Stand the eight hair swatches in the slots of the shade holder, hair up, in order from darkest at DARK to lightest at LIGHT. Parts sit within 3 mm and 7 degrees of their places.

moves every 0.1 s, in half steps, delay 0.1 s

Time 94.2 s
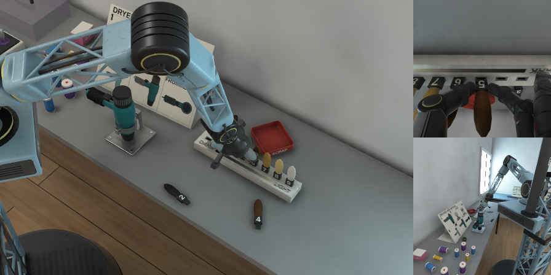C550 R526850531526589538421498561018t500477676i530604673m500519678r470595676e475684466

Rt500499500i500501500m500500501
Rm500501500
Rt500499500
Rt500498500m500500499
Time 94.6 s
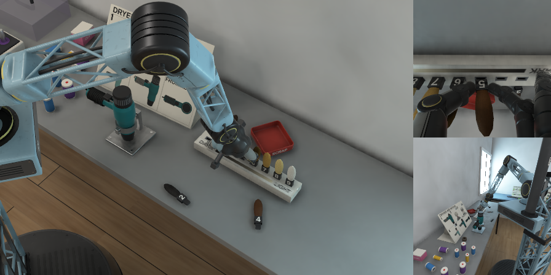C550 R526850531526589538421497561021t500476676i530604673m500521679r470595676e475684466

Rt500497500i500502499m500501499r500502499
Rt500496500m500501499
Rt500496500m500501499
Rt500495501m500501500
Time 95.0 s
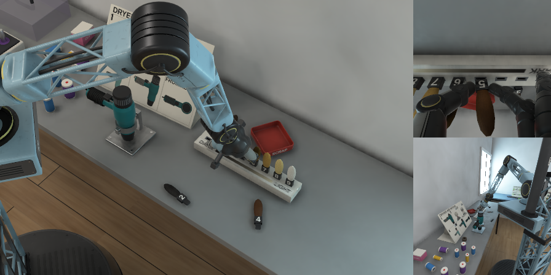C550 R526850531526589538421497561023t500476675i530605672m500522678r470596675e475684466

Rt500495501
R498500499t500495501
R497500498t500494501
R493500495
R493500490
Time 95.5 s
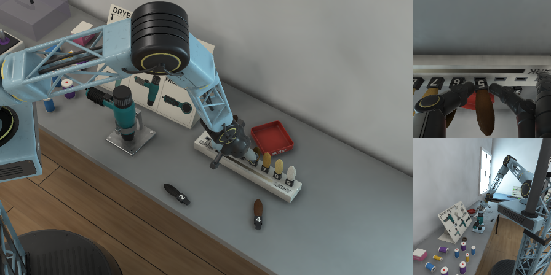C550 R525850531526589538421497561025t500474675i530606672m500523678r470596675e475684466

R490496486t500496501
R489488485t500495501m500502500
R492482484497500500500i500509494m500505500r500513494
R497482480492500501500t500499500r500516491
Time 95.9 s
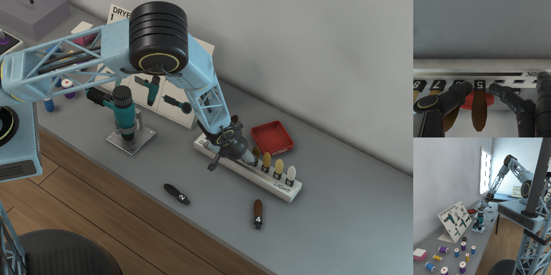C550 R523849528526589538421497562030t500470676i530606672m500523678r470596675e474682465

R503482465478500504500t500501500i500515488r500520488
R512480442463498508500i500511491r500516489
R519480425457488516500r500512491
R524486411458478524500i500506495r500507494
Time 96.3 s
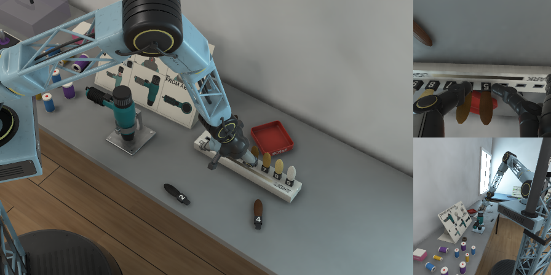C550 R524845521524594525421504561036t500469676i530619662m500528678r470617664e471675474

R531496399465470529500r500503497e512524449
R535502400472464529500r500505496e521544434
R535512402482460522500e521550426
R538520399492460511500
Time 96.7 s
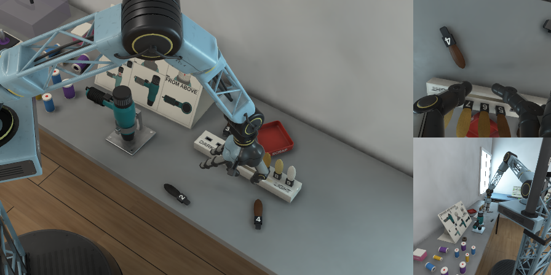C550 R529844502505600504410502543035t500469676i530625657m500528678r470621660e472677467

R535530402497460505500r500501499
R533538416499462502500
R525538441500470500500
R514532466500480497500
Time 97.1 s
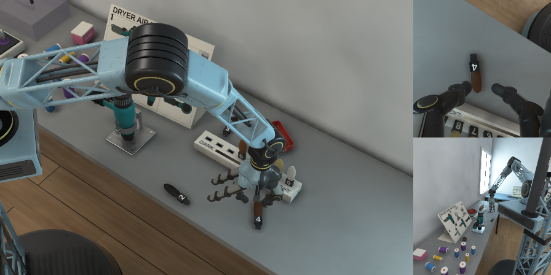C550 R536850483498600501401498515035t500469676i530625657m500528678r470625657e475688452

R507518487500488497500
R501508498
hold
hold
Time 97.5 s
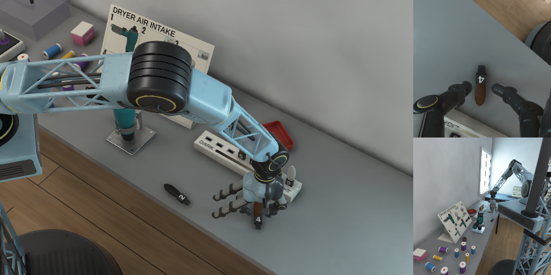C550 R538854478499600501400499505035t500469676i530625657m500528678r470625657e476693448

hold
R500510503t500501500m500499500
R500520503
R500526503t500503499i500499501m500496499r500498502
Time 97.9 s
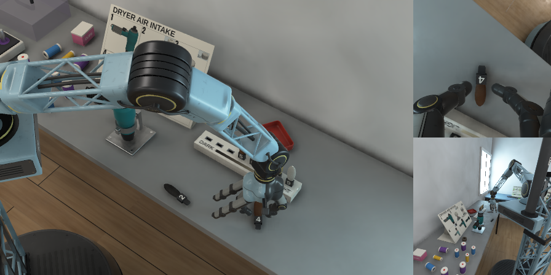C550 R538855478499600500400499505035t500469676i530625657m500528678r470625657e476693448

R502522501t500502500i500500499m500499500r500499500
R500520500t500502500i500499500m500498500
R501516498t500504499i500497502m500496499r500497503
R500510500t500501500i500503497m500501500r500503497
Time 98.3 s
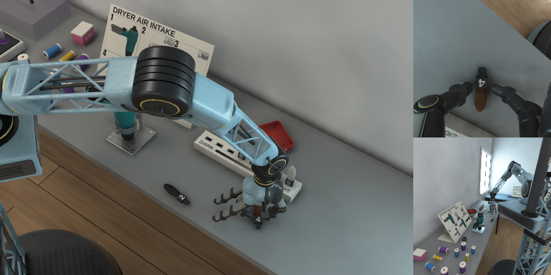C550 R538859479499600501400499505031t500471676i530622660m500526677r470621660e478697449

R500504500t500503499i500504497m500496499r500503497
Rt500500501i500507494m500501501r500504496
Rt500502500i500504496m500497500r500501499
Rt500503499i500498501m500496499r500494505
